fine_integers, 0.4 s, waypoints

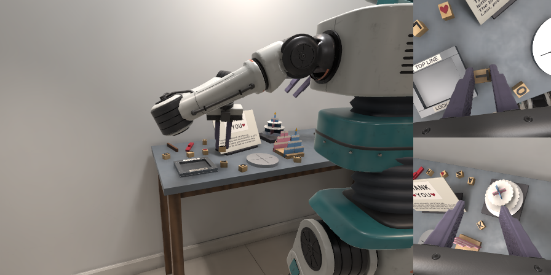R 628 -24 1062, 28 53 -80, 42 -82 -39, 60. L 358 361 887, 21 2 -98, -1 -100 -2, 27. Base. Camera -481 473 1174, 96 -6 -29, -6 -100 -1
62815,-2358,106244,-25453,-4657,-5343,5989,35775,36095,88650,-31035,156,-3219,2705,0,0,0

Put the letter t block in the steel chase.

62834,-2355,106223,-25450,-4657,-5338,5989,36742,39271,88648,-28468,-10436,-3197,2096,0,0,0
